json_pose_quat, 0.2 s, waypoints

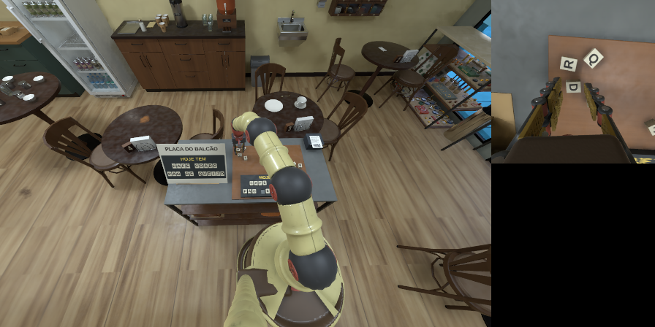R 747 219 71, 1 0 -100, 11 -99 0, 39. Base. Head -2 59. Camera 50 194 1070, 51 -2 -86, -3 -100 0
{"arm": {"position": [0.747, 0.219, 0.071], "rotation": [0.001, -0.998, -0.055, -0.004], "gripper": 0.039}, "base": [0.000, 0.000, 0.000], "head": [-0.026, 1.034]}

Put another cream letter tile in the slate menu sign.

{"arm": {"position": [0.747, 0.219, 0.066]}, "head": [-0.028, 1.033]}
